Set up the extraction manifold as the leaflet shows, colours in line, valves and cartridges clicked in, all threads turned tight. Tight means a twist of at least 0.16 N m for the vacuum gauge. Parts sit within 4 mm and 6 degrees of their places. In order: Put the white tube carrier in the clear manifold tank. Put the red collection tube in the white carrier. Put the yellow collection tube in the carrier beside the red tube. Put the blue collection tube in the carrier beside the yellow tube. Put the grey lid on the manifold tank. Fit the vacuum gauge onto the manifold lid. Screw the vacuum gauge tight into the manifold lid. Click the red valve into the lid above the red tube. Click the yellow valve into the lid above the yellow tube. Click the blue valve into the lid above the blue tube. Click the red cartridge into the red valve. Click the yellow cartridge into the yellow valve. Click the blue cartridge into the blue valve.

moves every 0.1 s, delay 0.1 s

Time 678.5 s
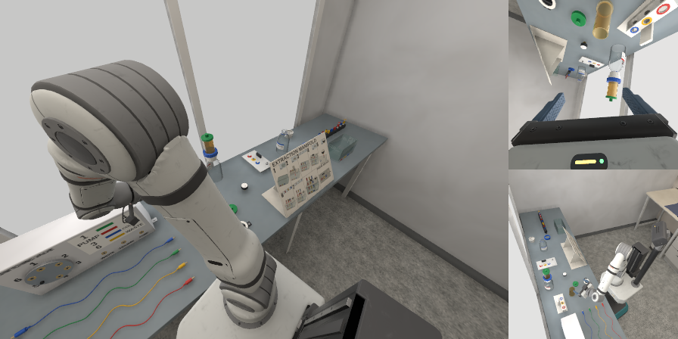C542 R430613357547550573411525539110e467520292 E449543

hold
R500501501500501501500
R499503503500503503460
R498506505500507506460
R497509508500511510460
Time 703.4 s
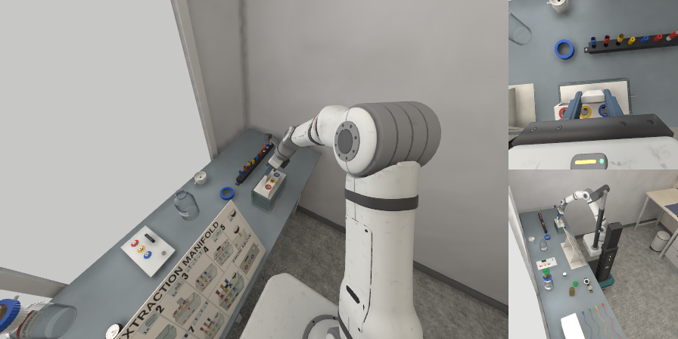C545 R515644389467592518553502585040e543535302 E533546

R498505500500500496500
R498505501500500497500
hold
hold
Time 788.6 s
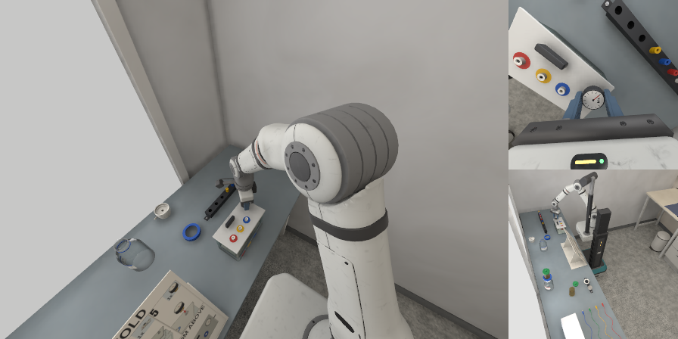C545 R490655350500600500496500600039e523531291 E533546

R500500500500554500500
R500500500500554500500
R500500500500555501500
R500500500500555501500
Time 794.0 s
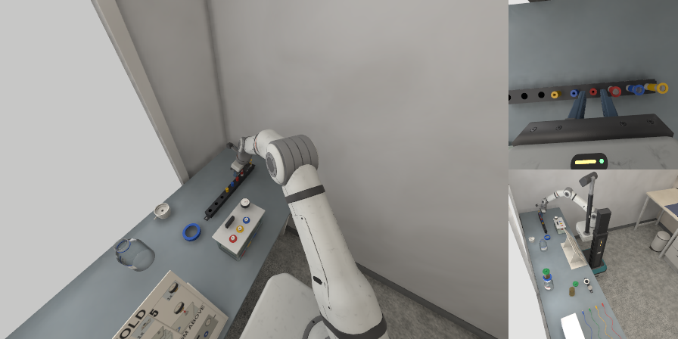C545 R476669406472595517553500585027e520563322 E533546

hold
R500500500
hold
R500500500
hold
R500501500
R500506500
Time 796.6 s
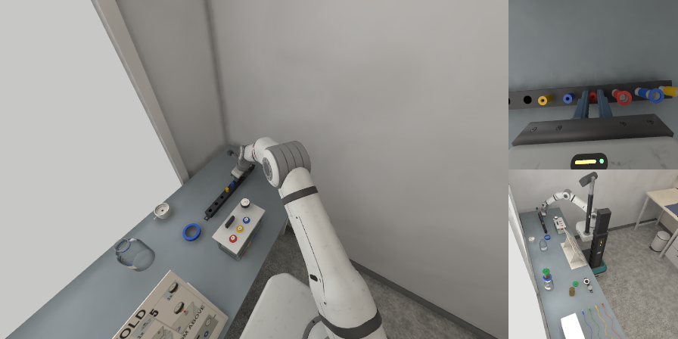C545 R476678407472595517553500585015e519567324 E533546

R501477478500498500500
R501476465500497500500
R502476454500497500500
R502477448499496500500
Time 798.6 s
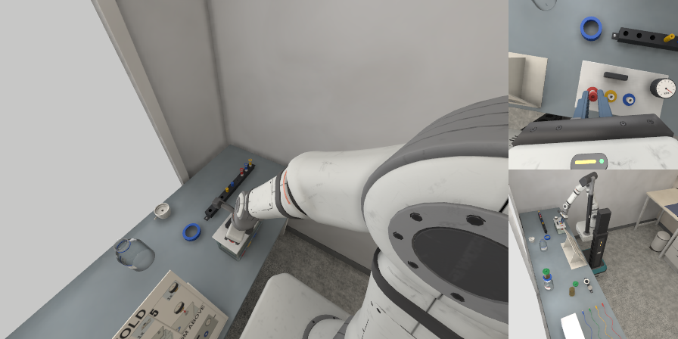C545 R480650316469595510530500595015e531519267 E533546

R500503500
hold
hold
hold
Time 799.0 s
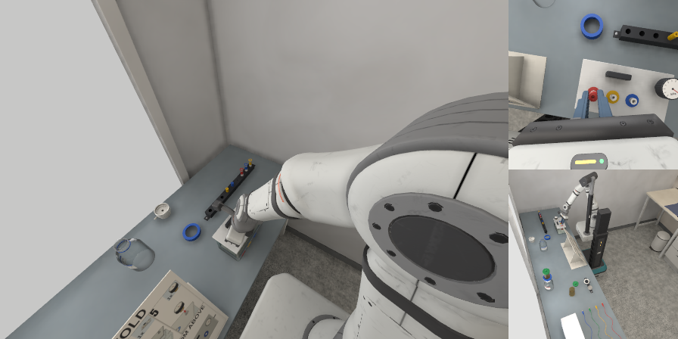C545 R480651316469595510530500595015e530519267 E533546

R500503500
R500505499
R500507500
R500507500
R500509500
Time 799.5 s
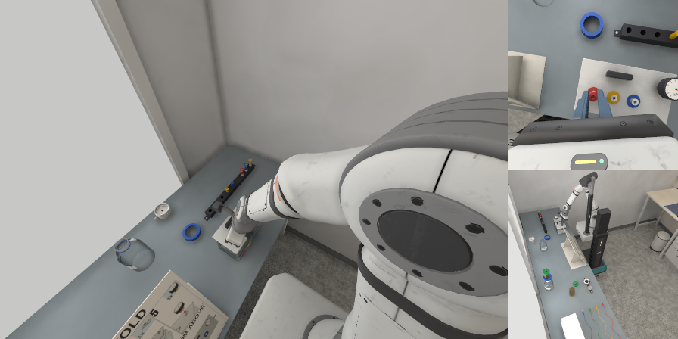C545 R480653316469594510531500595015e529520269 E533546

R500512500
R500513500
R500512500
R500513500
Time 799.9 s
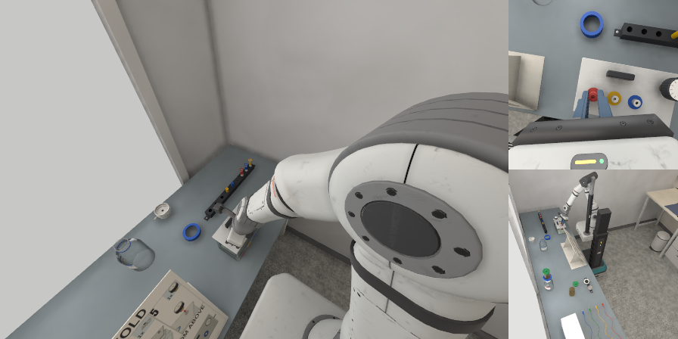C545 R480655317468594511531500595015e528521271 E533546

R500512500
R500509500
R500505500
R500501500
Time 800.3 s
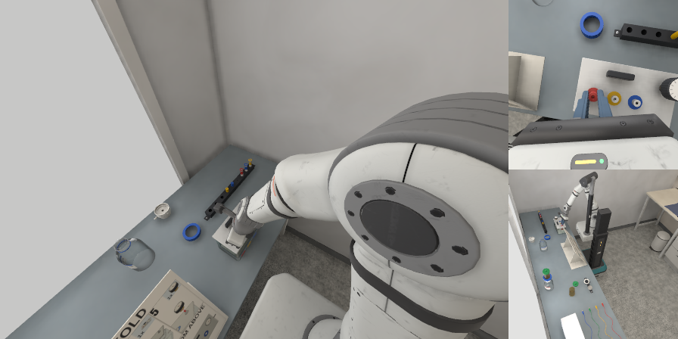C545 R480655316468594511531500595015e528520270 E533546

R500498500
R500497500
hold
hold
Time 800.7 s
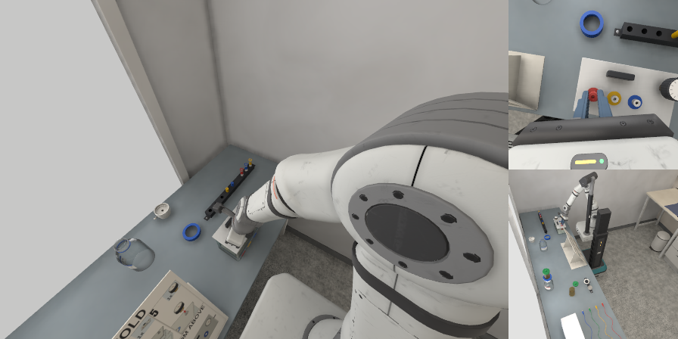C545 R480654316469595510531500595015e529520269 E533546

hold
R500500500
R500501500500500500510
R500501500500500500508
hold
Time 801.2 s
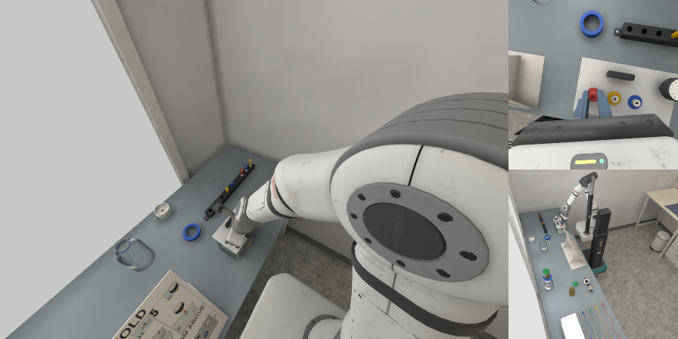C545 R480655316469595510531500595019e528520270 E533546

hold
hold
hold
R501492499
R501484500
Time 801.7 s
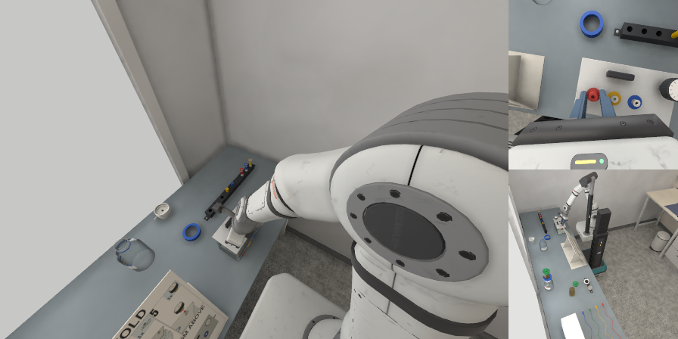C545 R480653316469595510531500595023e529520268 E533546

R500480503
R498482509500501500500
R494491524500502500500
R492500538500504500500
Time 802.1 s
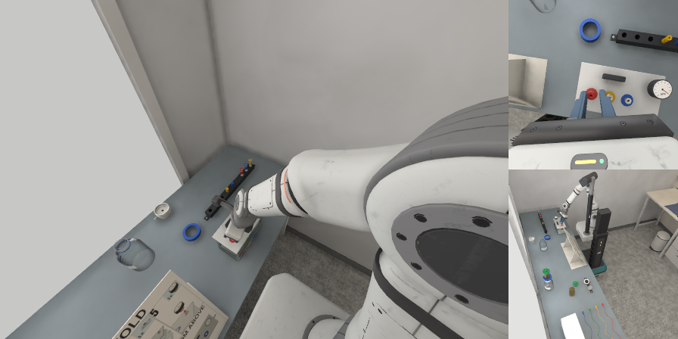C545 R479647321469594511532500595023e531519267 E533546

R489506548500505500500
R489509552500505500504
R488512552500505500500
R488515552500505500500
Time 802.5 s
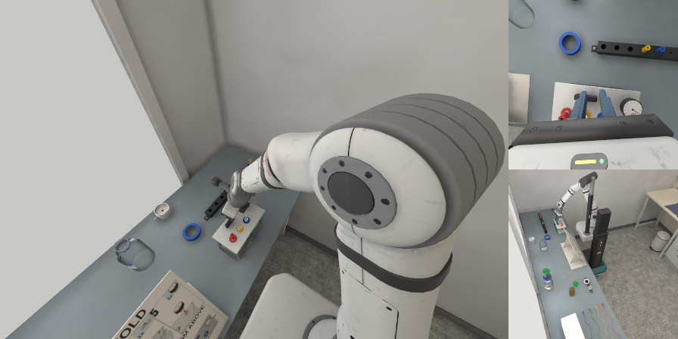C545 R474650342470595512539501592027e525525281 E533546

R488517551501505500500
R489518551501505500500
R489519550501505500500
R489520550501505500500
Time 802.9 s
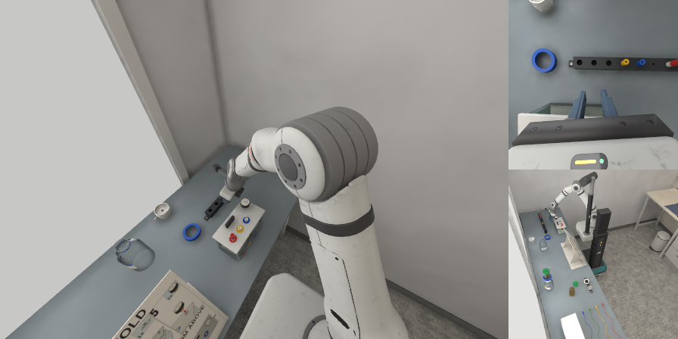C545 R469658363471595514545500589027e518537297 E533546

R489520550501506500500
R489519549500505501500
R491519541500504501500
R494518531501503500500
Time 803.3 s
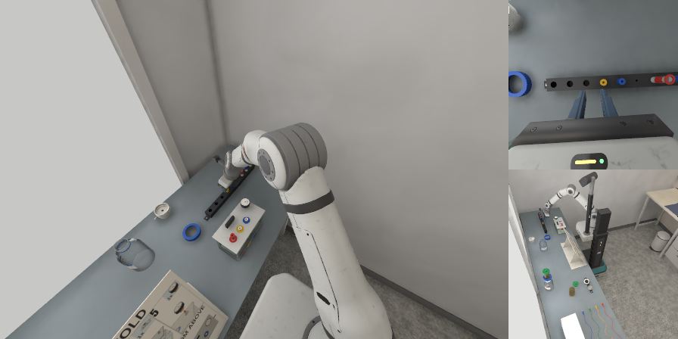C545 R465667383472595516551501586027e514551310 E533546

R496516516
R498513505
R500508500
R500502500
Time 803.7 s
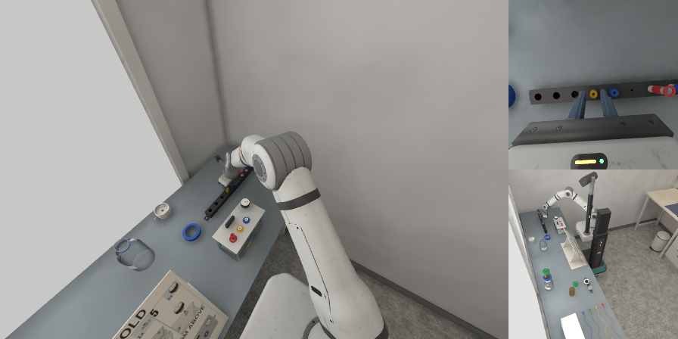C545 R464673388472595517552500585027e512556314 E533546

hold
hold
R500500500
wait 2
R500508499500501500500
R500516499
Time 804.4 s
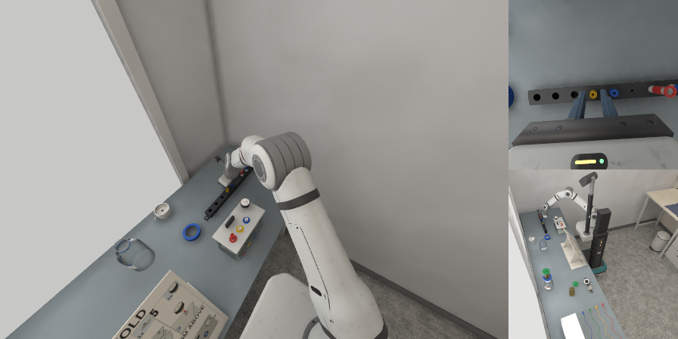C545 R464674388472594518553500585027e512557315 E533546

R500518499
R500514500
R500508500
R500504500
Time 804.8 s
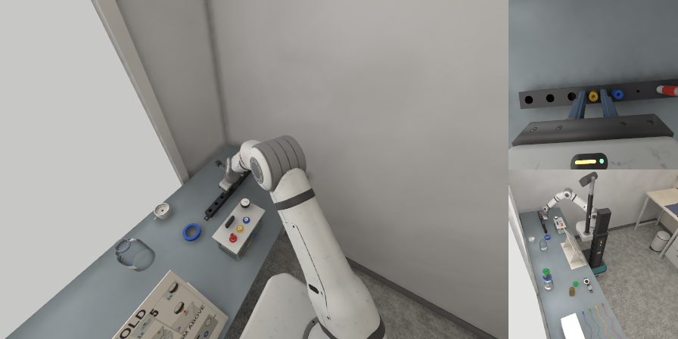C545 R464680388473595517553500585027e511560317 E533546

R500500500
hold
R500499500500500500473
hold
hold
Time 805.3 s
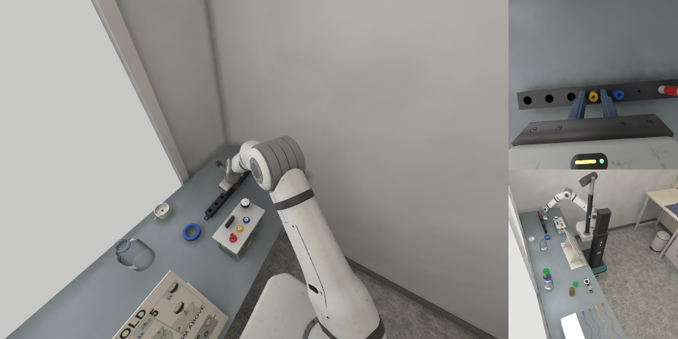C545 R464680388473595518553500585026e511560317 E533546

hold
hold
hold
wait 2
R500491500
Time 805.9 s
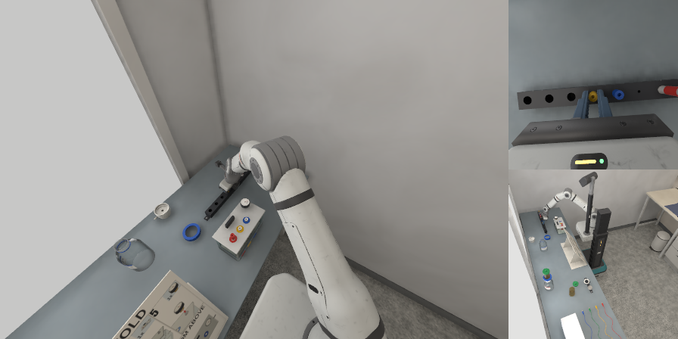C545 R464680388473595517553500585015e511560317 E533546

R501483498
R504477489500499500500
R507475479500498500500
R511473467500496500500
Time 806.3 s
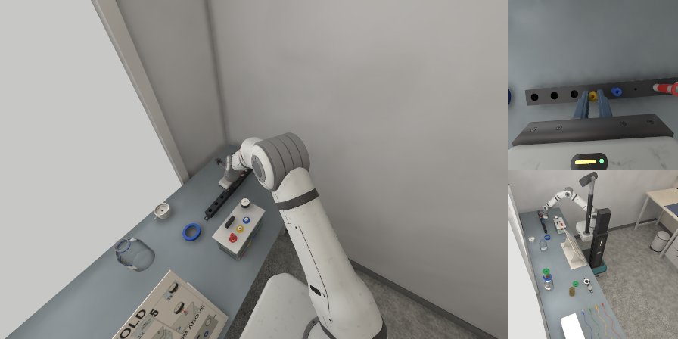C545 R465673385472594517552500585015e513552311 E533546

R515472458499495500500
R517472454499495500500
R517472453500495500500
R516473452500494500500
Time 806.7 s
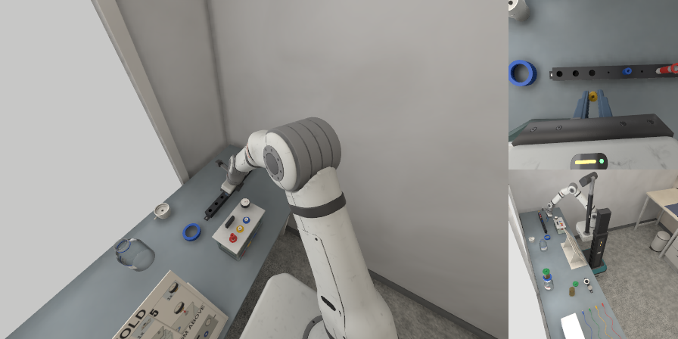C545 R471661367471594516547500588015e520537298 E533546

R516474452499494500500
R517477452499495499500
R518480451499495499500
R518485449500494500500
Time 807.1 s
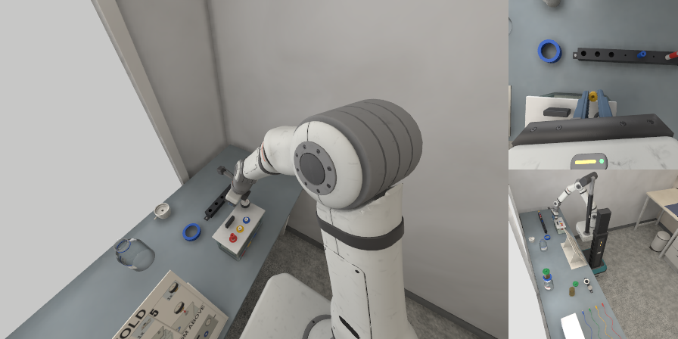C545 R478650347470595513540500592015e527525281 E533546

R517490450500494500500
R514498459499495500500
R510505470499496500500
R505511484
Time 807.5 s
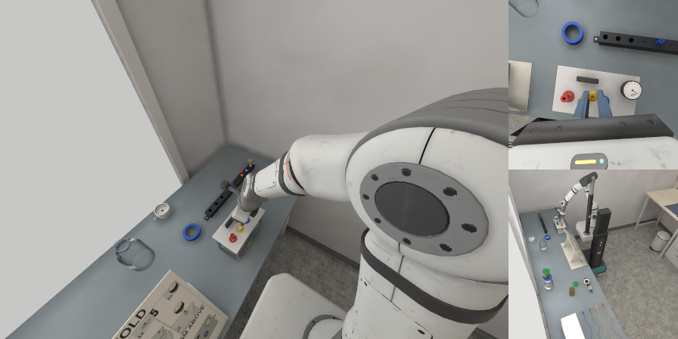C545 R485647328469594511533500595015e533519270 E533546

R502512495
R500509499
hold
hold
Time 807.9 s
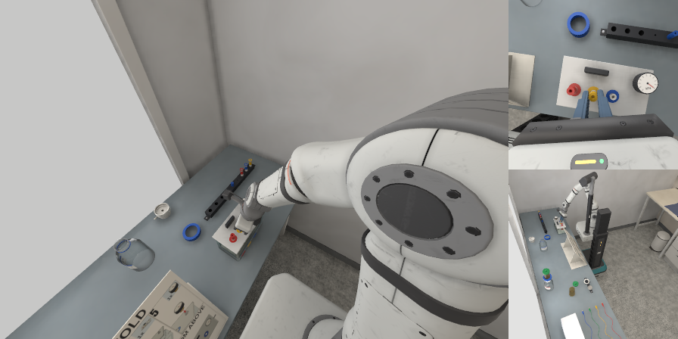C545 R486651325469594510531500595015e532520271 E533546

hold
hold
R500502500
R500505500
R499507500
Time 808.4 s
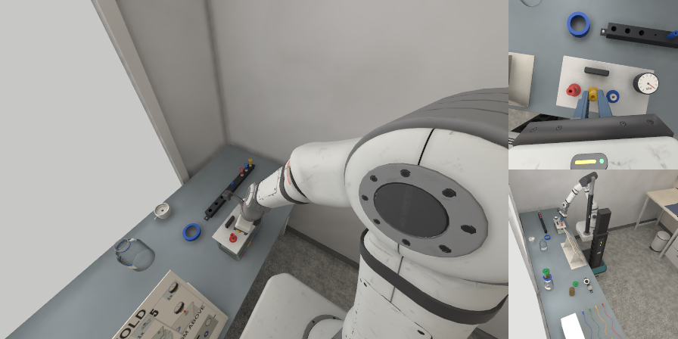C545 R486652325469594511532500595015e531520272 E533546

R499508500
R500509500
R500511500
R500513500
